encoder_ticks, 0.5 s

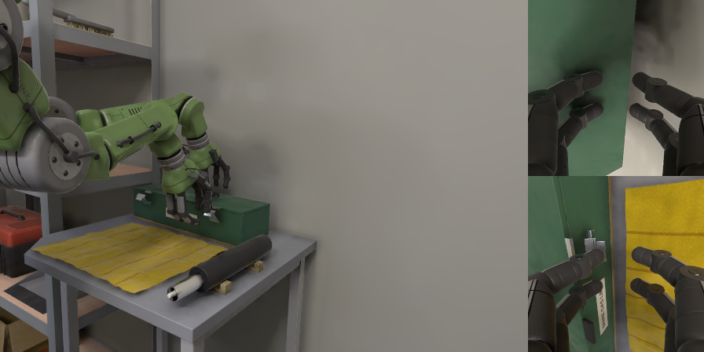R joints -21 -27 52 79 142 91 -5, 511 -83 92, 50 -1 -87, -87 1 -50, 26, tips 18 -18 145, 18 23 147, -18 23 147, -18 -23 147. L joints -23 24 19 60 142 92 -5, 669 -10 121, 47 -1 -88, 88 -1 47, 28, tips 18 23 146, 18 -21 146, -18 -21 146, -18 23 146. Torso joints 794. Base. Camera -120 -673 332, 84 53 -16, 54 -84 5
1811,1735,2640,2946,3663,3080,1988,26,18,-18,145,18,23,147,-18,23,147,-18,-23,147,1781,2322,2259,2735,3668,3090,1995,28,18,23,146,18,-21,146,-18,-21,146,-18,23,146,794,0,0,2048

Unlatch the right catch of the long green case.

1816,1725,2644,2949,3669,3095,1981,29,19,-23,147,18,24,147,-18,24,147,-18,-23,146,1782,2323,2250,2729,3672,3079,2001,40,18,23,147,18,-34,149,-18,-33,149,-18,23,146,793,0,0,2048
